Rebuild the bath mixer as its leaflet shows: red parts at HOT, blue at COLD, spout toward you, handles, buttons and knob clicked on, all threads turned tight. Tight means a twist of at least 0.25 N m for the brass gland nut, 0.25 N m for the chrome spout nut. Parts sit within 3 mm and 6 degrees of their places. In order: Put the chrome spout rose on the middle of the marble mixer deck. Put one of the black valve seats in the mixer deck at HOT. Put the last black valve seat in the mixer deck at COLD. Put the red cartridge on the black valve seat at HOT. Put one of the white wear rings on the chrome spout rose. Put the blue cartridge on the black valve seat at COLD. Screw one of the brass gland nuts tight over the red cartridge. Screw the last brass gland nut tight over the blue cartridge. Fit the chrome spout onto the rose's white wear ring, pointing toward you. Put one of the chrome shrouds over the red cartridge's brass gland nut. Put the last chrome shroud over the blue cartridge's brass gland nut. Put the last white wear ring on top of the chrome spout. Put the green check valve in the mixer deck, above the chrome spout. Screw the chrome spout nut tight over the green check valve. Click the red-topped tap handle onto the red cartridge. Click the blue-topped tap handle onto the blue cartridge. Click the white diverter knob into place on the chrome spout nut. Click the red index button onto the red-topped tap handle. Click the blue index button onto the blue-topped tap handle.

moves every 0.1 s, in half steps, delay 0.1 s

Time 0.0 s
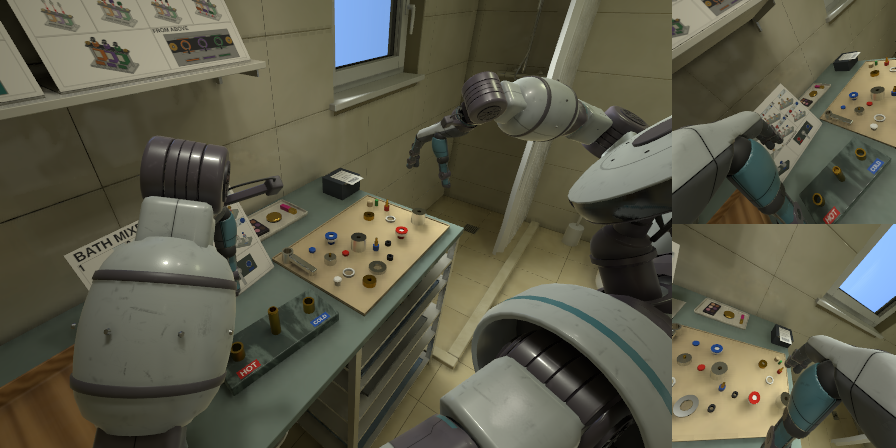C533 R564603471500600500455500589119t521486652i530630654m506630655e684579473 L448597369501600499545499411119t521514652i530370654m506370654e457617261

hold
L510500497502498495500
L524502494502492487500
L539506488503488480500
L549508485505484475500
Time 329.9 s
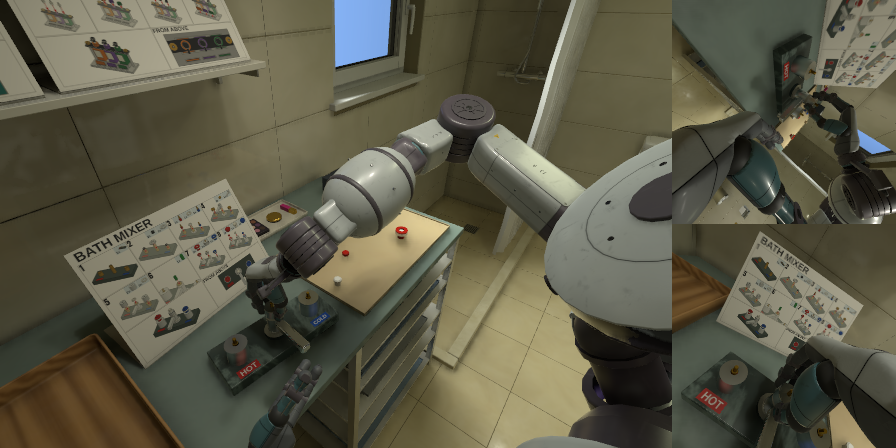C533 R461645386499600499440500580025t520534653i535576654m509584654e564561435 L485631335551447568502422437119t521514652i530370654m506370654e522705212

R500500504504594498500t503527491i497489497
R502498504504560498500
R505498504503526496500
R505498504501506497500t511528491i498492497m499483494
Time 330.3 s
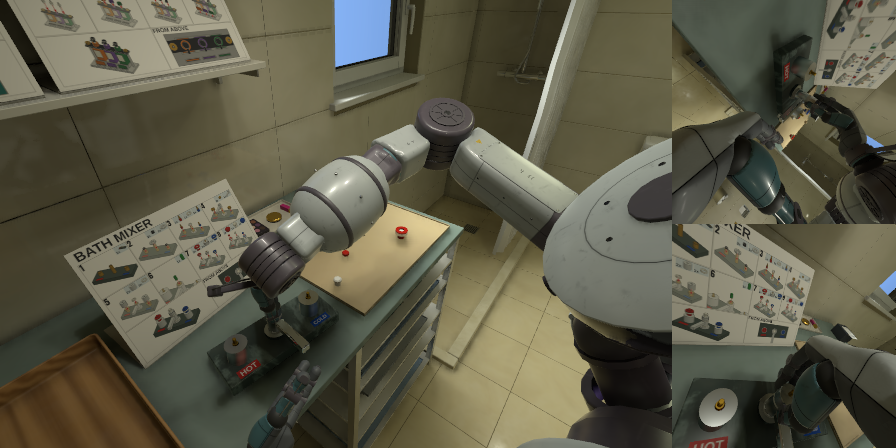C533 R460645386499600500479500598025t514534652i534574654m509585654e554561428 L485631335551447568502422437119t521514652i530370654m506370654e522705212

hold
R505500504502506499500e496492493
R506500506500530500500e483492482
R506498506499550498500t512528491i497491497
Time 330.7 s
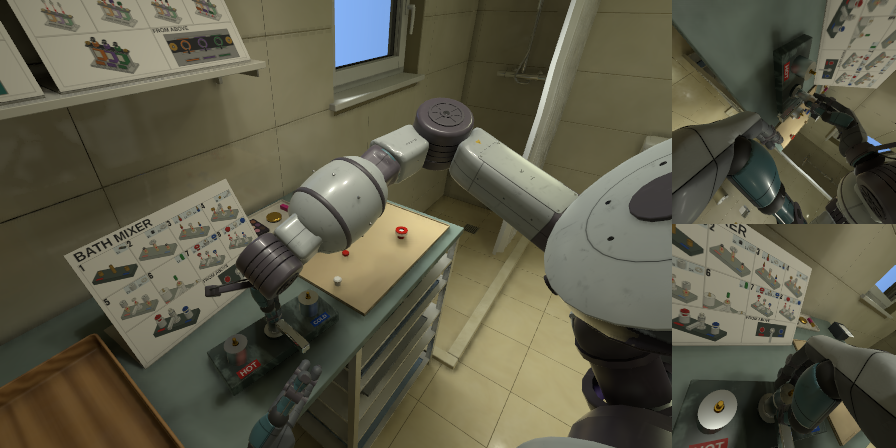C533 R460645386499600500486500599024t515535652i535575654m509585654e552561426 L485631335551447568502422437119t521514652i530370654m506370654e522705212

R503498505499540498500
R505498504501518497500t513528491
hold
Rt515528491
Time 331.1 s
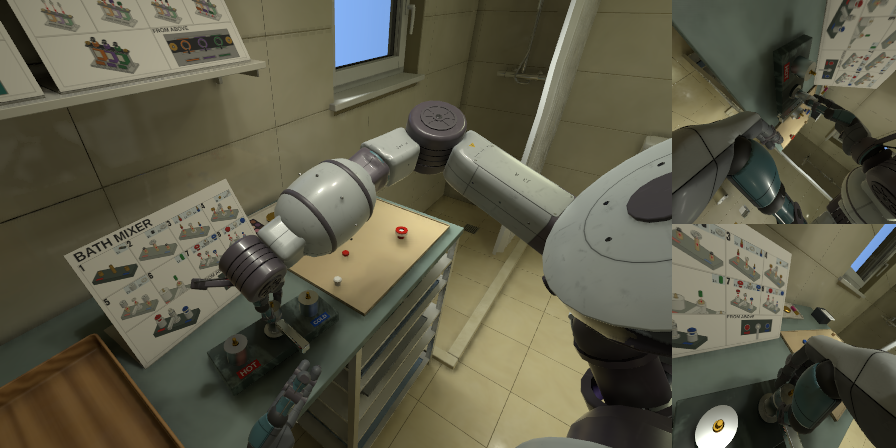C533 R460645386499600500503500600024t514535652i535574654m509585654e549561423 L485631335551447568502422437119t521514652i530370654m506370654e522705212

Rt512522495i498493498m500487496
Rt504507499i499498499m500495499
Rt500499500i500501500m499500500
R505496504m500501500
R504494503i499501500
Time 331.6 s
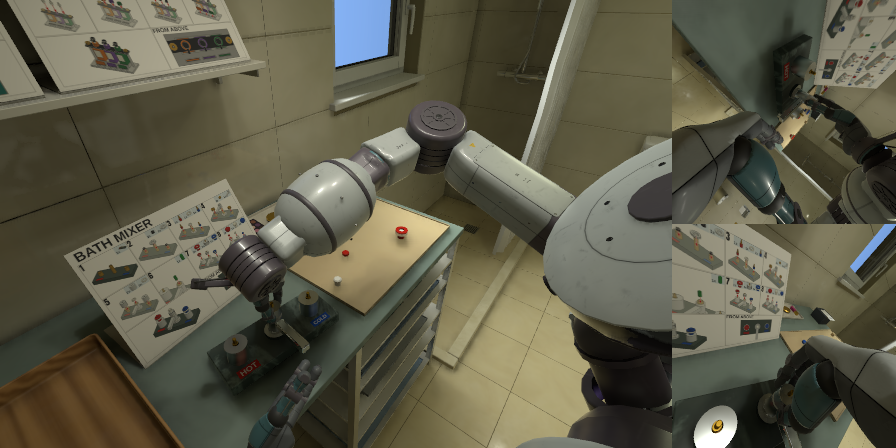C533 R460645387500600501503499600028t514532653i536576654m508584655e549561423 L485631335551447568502422437119t521514652i530370654m506370654e522705212

R503486501t500501500m500502500
R502472499t500500499i499502499m500504499
R505446502t503496500i499508500m500507500
R512426510500496500500t506493500i500515500m500509500e531458506
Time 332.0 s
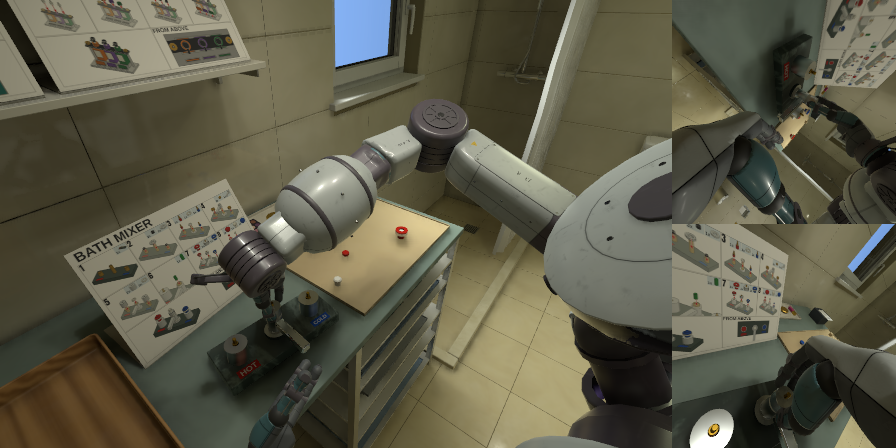C533 R461641387500600500504500600033t514530653i535579654m509588654e550559423 L485631335551447568502422437119t521514652i530370654m506370654e522705212

R529426530500486500500t506492500i499515500m500508500e557456526
R546444548499474498500t504495500i499509500e582466547
R565476567499466498500m500501500e606488570
R574502578498464501500m500499500e619504577
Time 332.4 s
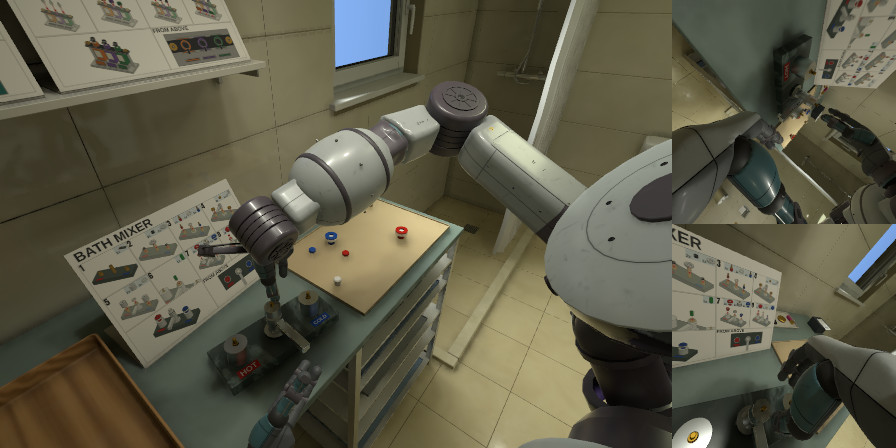C533 R468627394500600501491499600052t520522653i534594654m509596654e566552431 L485631335551447568502422437119t521514652i530370654m506370654e522705211

R578518583498462501500m500497500e628516579
R579520580500462500500e632524572
R579520580500462500500e637530565
R579522580499464498500e642536558
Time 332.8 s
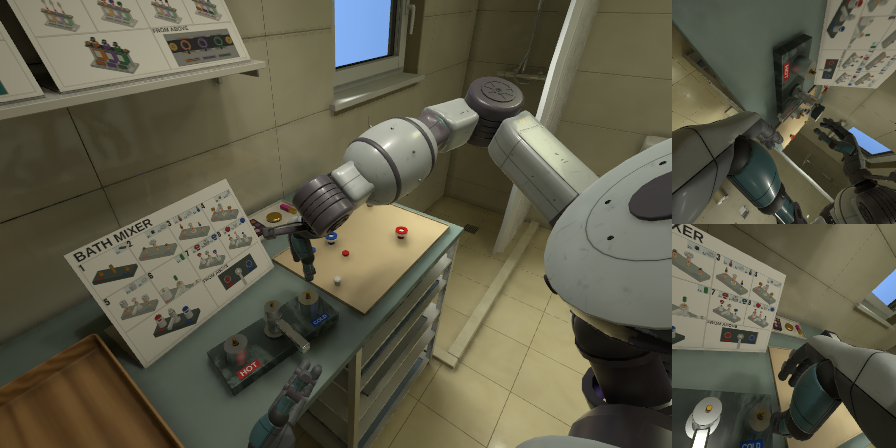C533 R484630410500600501465499594052t520522653i534594654m509594654e593556446 L485631335551447568503422437119t521514652i530370654m506370654e522705211

R577522581497464499500e649540549
R577522581498462501500e651548540
R579522580498462501500t501500500e655552530
R580522582500462500500e654556520
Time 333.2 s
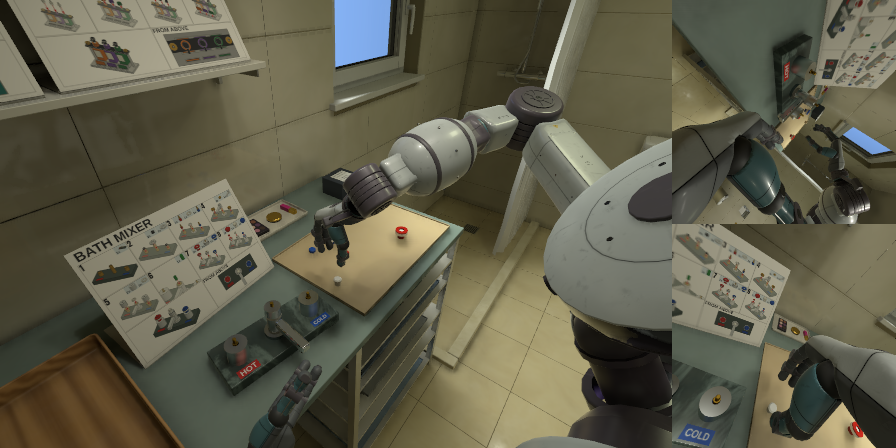C533 R500635426500600500441500581051t520522653i534594654m509594654e623565454 L485631335551447568503422437119t521514652i530370654m506370654e522705211

R580522582500464500500e650556508
R577522581498464501500
R577522581498462501500e637578492
R577522581498462501500e630574485
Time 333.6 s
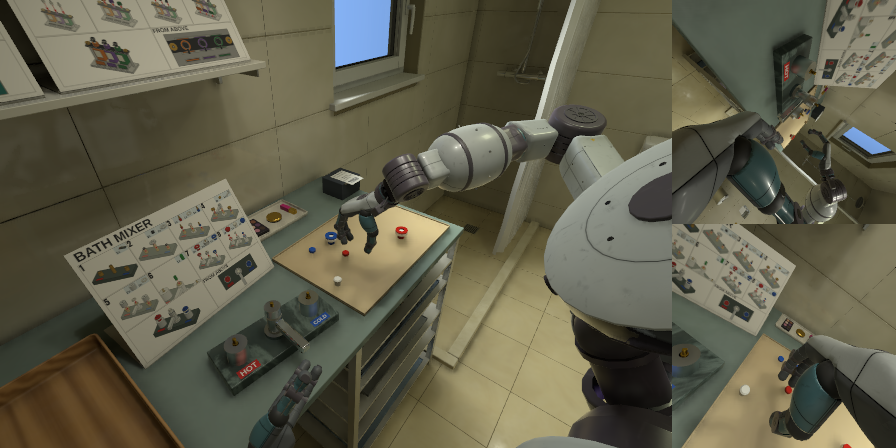C533 R516639442500600500422500563051t521522653i534594654m509594654e652578454 L485631335551447568502422437119t521514652i530370654m506370654e522705211

R580522582500462500500e617560476
R577520581500462500500e605544471
R579522580498464501500e588538469
R577522581498464501500
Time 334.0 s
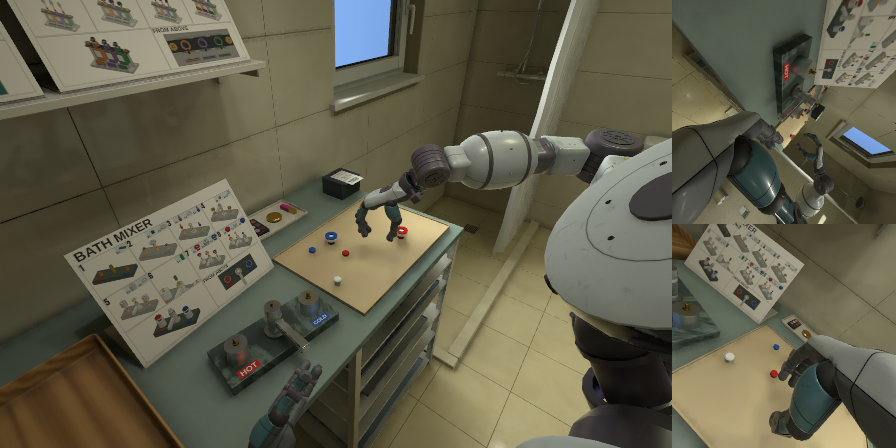C533 R533644458500600501408500539051t521522653i534594654m509594654e674589449 L485631335551447568502422437119t521514652i530370654m506370654e522705211

R578520583500462500500
R577522581499462498500
R573522577499464498500
R567520571500466500500
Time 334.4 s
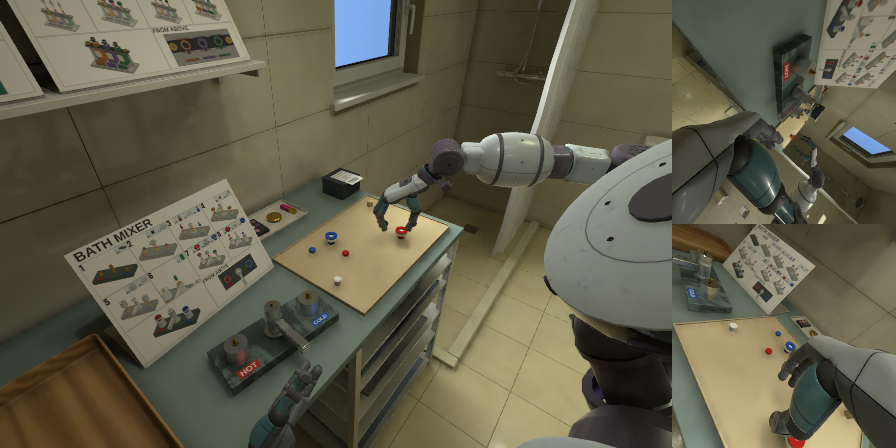C533 R549648475500600500401500514051t521522653i534594654m509594654e685595443 L485631335551447568503422437119t521514652i530370654m506370654e522705212

R557516560500472500500
R546512548500478500500
R530508531499484498500
R518504520501490497500
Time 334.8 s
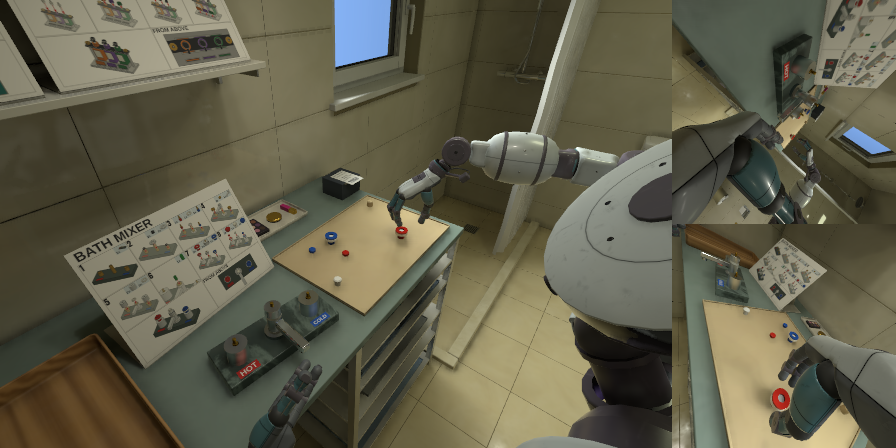C533 R560651486499600500400499495051t521522653i534594654m509594654e687597442 L485631335551447568502422437119t521514652i530370654m506370654e522705212

R507502510
hold
hold
R499500498500500500500
hold
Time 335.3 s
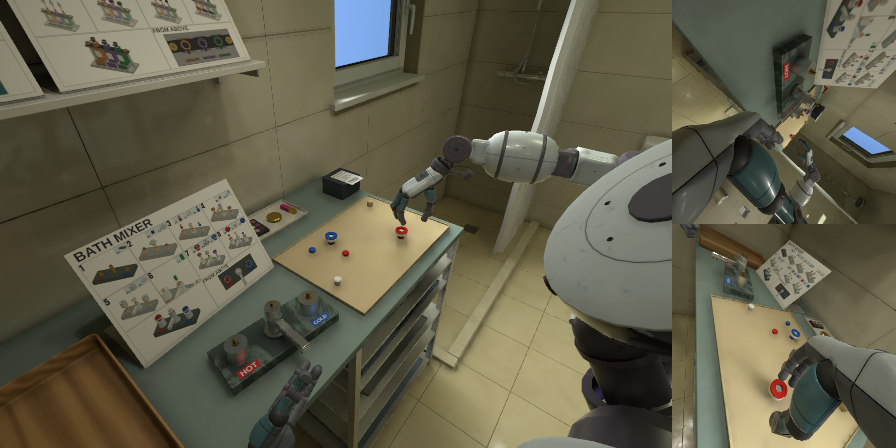C533 R562652488500600500400500492051t521522653i534594654m509594654e687597442 L485631335551447568502422437119t521514652i530370654m506370654e522705212

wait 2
R493506499e496494505
R484514500e489492508
R468524499e476492515
R460534497e468496517
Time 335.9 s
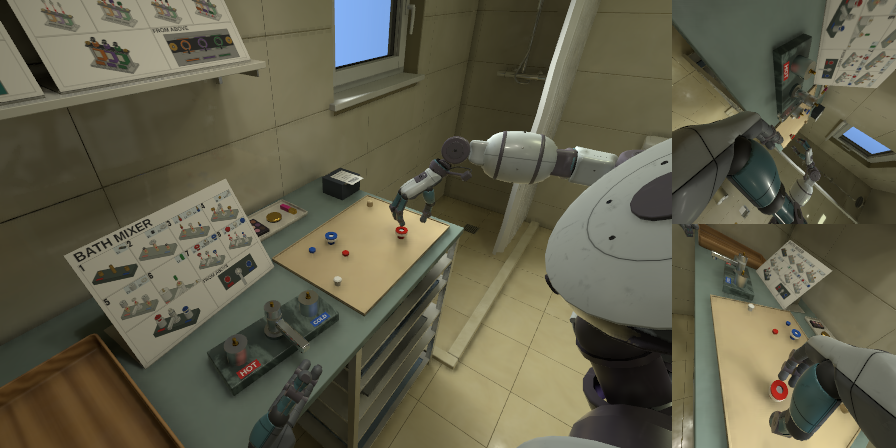C533 R560654488500600500400500492051t521522653i534594654m509594654e685596444 L485631335551447568502422437119t521514652i530370654m506370654e522705212

R466538496e474498514
R481538499
R494530501
R500520500
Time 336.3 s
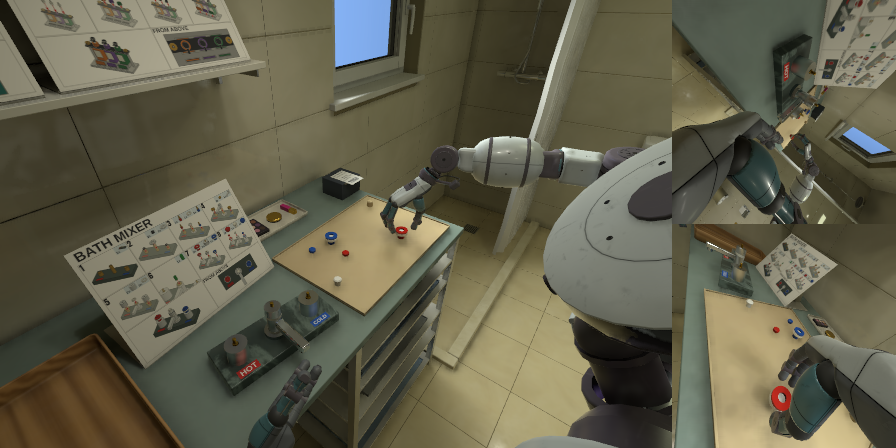C533 R554661487500600500400500492051t521522653i534594654m509594654e680596446 L485631335551447568502422437119t521514652i530370654m506370654e522705212

R500510500
hold
hold
hold
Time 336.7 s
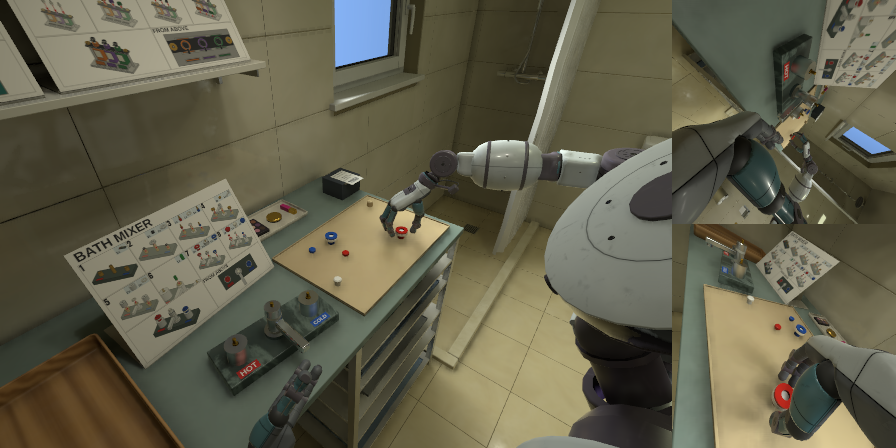C533 R554663487500600500400500492051t521522653i534594654m509594654e680596446 L485631335551447568502422437119t521514652i530370654m506370654e522705212

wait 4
Rt500503500i500497500m500497500
Rt500504500i500496500m500496500
Ri500496500m500496500
Rt500503500i500496500m500496500
Rt500503500i500496500m500496500
Ri500496500m500496500
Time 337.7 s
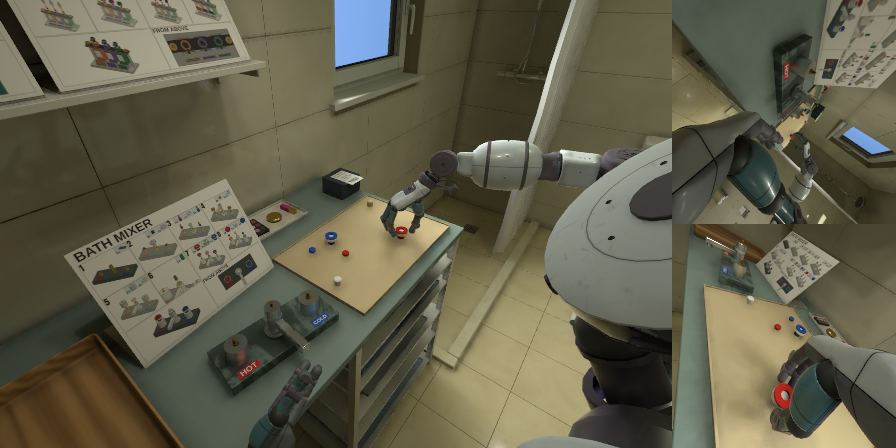C533 R554663487500600500400500492041t522526653i534588654m509588654e680596446 L485631335551447568502422437119t521514652i530370654m506370654e522705212

Rt500503500i500496500m500496500
Rt500503500i500496500m501496500
Rt500499500i500496500m501501500
Ri500496500
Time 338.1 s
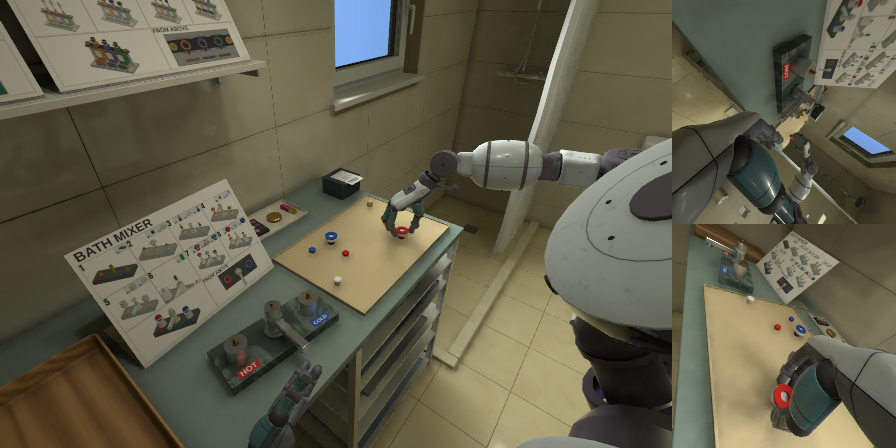C533 R554663487500600500400500492036t522528653i534584654m509585655e680596446 L485631335551447568502422437119t521514652i530370654m506370654e522705212

Rt500504500i500499500m500497499
Rt501516497i499495499m499491498
Rt501518497
Rt501514497
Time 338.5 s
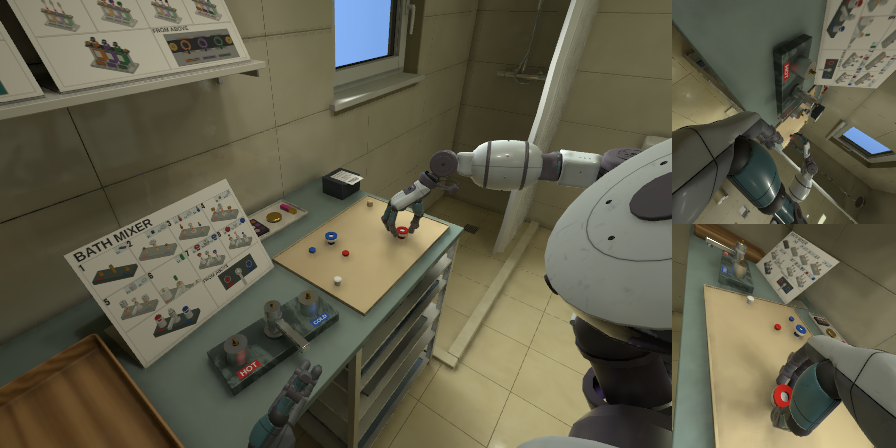C533 R554663487500600500400500492034t522530653i534583654m509584654e680596446 L485631335551447568502422437119t521514652i530370654m506370654e522705212

Rt501516496i499493498m500492497
Rt501519496i499492498m500490497
hold
Rt501520495i499490497m500488496
hold
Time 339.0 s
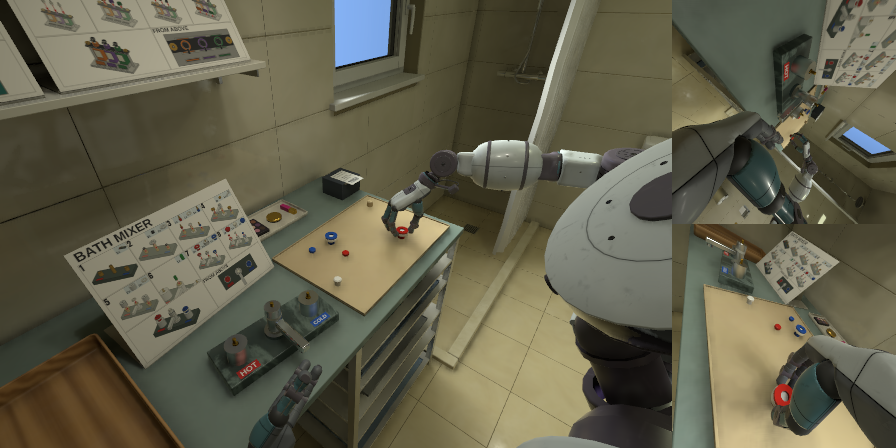C533 R554663487500600500400500492033t522530653i534582654m509584654e680596446 L485631335551447568502422437119t521514652i530370654m506370654e522705212

R501496502
R501488502
R499470498
R495452496
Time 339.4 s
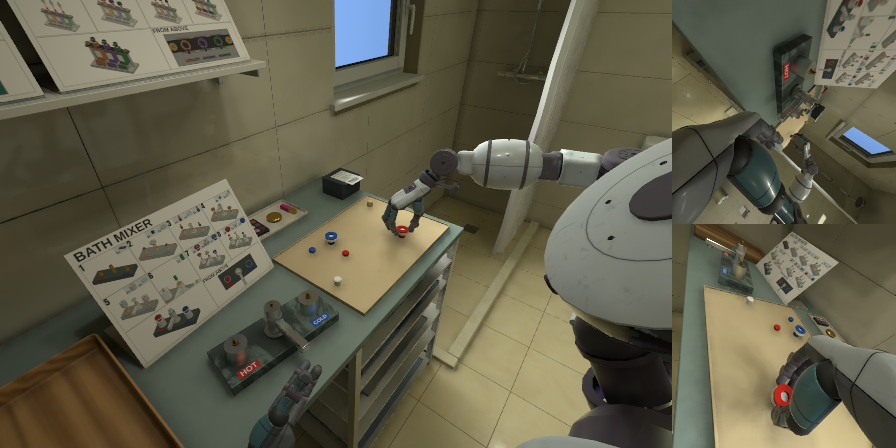C533 R554660487500600500400500492032t522530653i534582654m509584654e681596446 L485631335551447568502422437119t521514652i530370654m506370654e522705212

R484442483
R467444463
R446454442e475478509
R433470427e466476513
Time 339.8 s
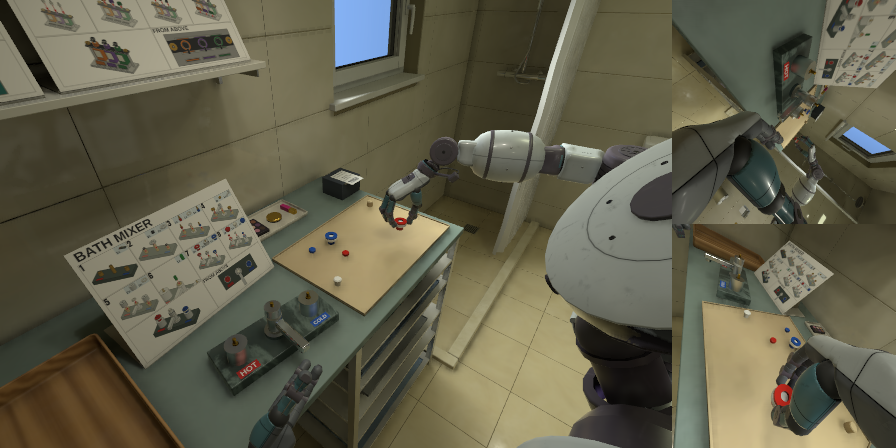C533 R548649481500600500400500492032t522530653i534582654m509584654e678593447 L485631335551447568502422437119t521514652i530370654m506370654e522705212

R426478417t502522494m499488496e455476517
R423484416t502525493i498489497m499487495e453480518
R423480416t502528492i498488497m499485495e449478518
R424482418e440474519
